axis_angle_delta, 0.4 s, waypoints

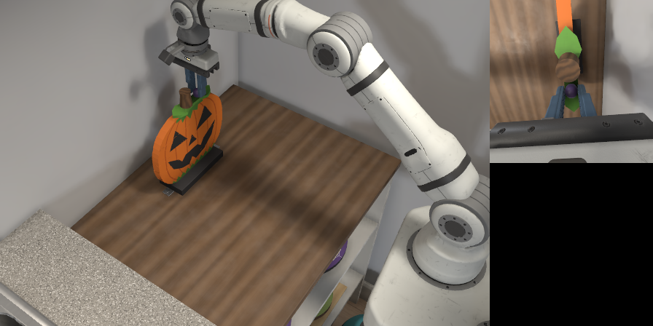R 737 -102 252, 0 0 -100, 99 -12 0, 20. Base. Camera 106 820 1168, 32 -60 -73, -88 -48 0

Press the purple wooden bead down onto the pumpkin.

position: 0.0 0.0 0.1; rotation: -0.28 -0.83 -0.49 0.1; gripper: 3.0
base: 0.0 0.0 0.0
